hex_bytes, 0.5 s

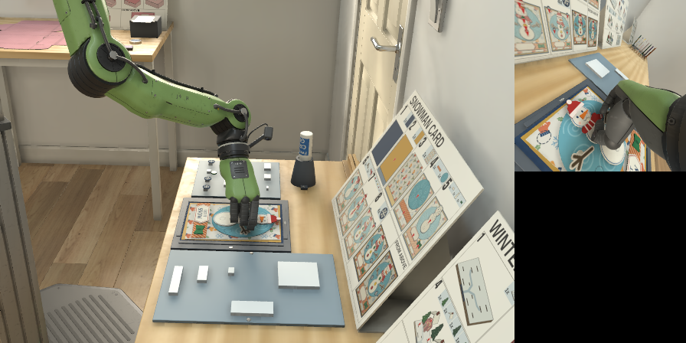R -7 639 1026, 1 100 -4, 21 -4 -98, 6, tips 17 31 106, 18 61 108, 6 43 72, -10 40 64. Base. Camera 645, 1 45 89, 100 -2 0

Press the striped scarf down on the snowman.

7F7806804800800800E3F7FB7DA80A7FF84C80C8017FF82180080080E800800800
